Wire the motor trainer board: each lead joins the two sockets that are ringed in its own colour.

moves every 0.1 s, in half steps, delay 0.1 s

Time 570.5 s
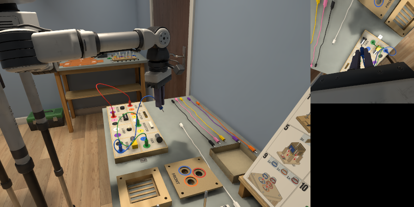C525 R499576409497600502455500411012e423519363

R456518508514486533500
R460526508513486531500
R464534508514486533500
R468542505512486534500e531526511
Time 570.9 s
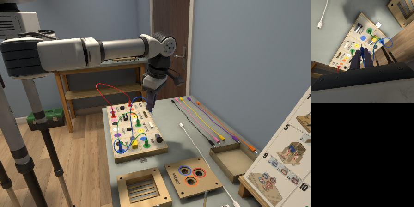C525 R491581411474596510465500406012e427524363

R474548503512486534500e531512515
R480554503510486534500e541500524
R484560501510486534500e549504530
R490562502507490526500
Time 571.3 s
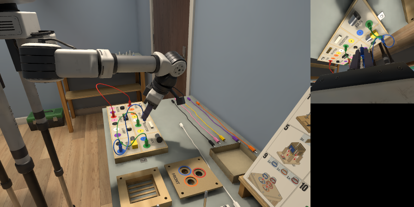C525 R486592411450586513474500403012e435526367

R494564502503494516500
R496552500
R498538500500498502500
R500522500
